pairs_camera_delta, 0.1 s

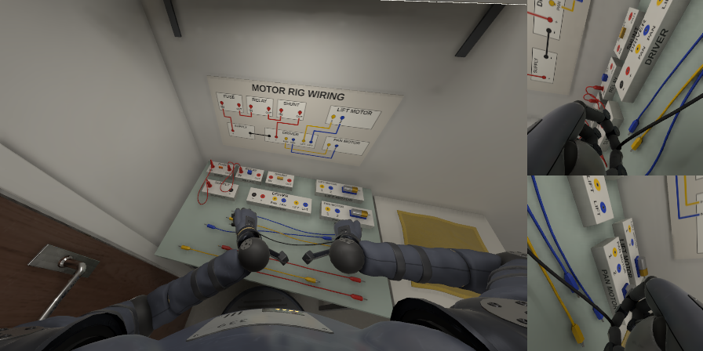R 288 221 590, 57 57 59, 3 -73 68, 0, tips 18 38 107, 19 52 108, 6 44 67, -10 41 60, -21 40 54. L -86 176 619, -51 37 78, -23 81 -54, 0, tips 19 -39 107, 22 -52 108, 7 -45 63, -10 -43 57, -22 -42 52. Base. Camera 676, 0 -63 -78

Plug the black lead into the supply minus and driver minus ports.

R: position x=-31 y=-45 z=+8 rotation rx=-2.0 ry=-7.0 rz=+1.7 grip=+1 thumb thumb_x=+1 thumb_y=+5 thumb_z=-3 index index_x=+1 index_y=-5 index_z=-3 middle middle_x=+0 middle_y=+0 middle_z=+0 ring ring_x=+0 ring_y=+0 ring_z=+0 little little_x=+0 little_y=+0 little_z=+0 | L: position x=-16 y=-28 z=-7 rotation rx=+1.0 ry=+3.3 rz=-7.8 grip=+1 thumb thumb_x=+1 thumb_y=-9 thumb_z=-5 index index_x=-1 index_y=+7 index_z=-5 middle middle_x=+0 middle_y=+0 middle_z=+0 ring ring_x=+0 ring_y=+0 ring_z=+0 little little_x=+0 little_y=+0 little_z=-1 | base forward=+0 left=+0 turn_left=+0.0
